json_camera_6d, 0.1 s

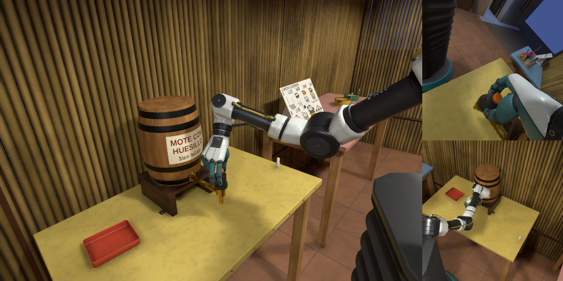R 31 123 811, 5 92 39, -39 38 -84, 32, tips 14 23 124, 24 70 125, 6 70 125, -10 43 56, -22 42 51. Base. Camera 621, -5 -92 -40
{"arm": {"position": [0.031, 0.123, 0.811], "rotation": [0.919, 0.117, -0.377, -0.392, 0.380, -0.838], "gripper": 0.032, "thumb": [0.014, 0.023, 0.124], "index": [0.024, 0.070, 0.125], "middle": [0.006, 0.070, 0.125], "ring": [-0.010, 0.043, 0.056], "little": [-0.022, 0.042, 0.051]}, "base": [0.000, 0.000, 0.000]}

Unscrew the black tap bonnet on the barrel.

{"arm": {"position": [0.032, 0.122, 0.810], "rotation": [0.921, 0.114, -0.372, -0.386, 0.381, -0.840], "gripper": 0.017, "thumb": [0.016, 0.046, 0.118], "index": [0.023, 0.058, 0.122], "middle": [0.006, 0.061, 0.122], "ring": [-0.010, 0.043, 0.056], "little": [-0.021, 0.041, 0.052]}, "base": [0.000, 0.000, 0.000]}
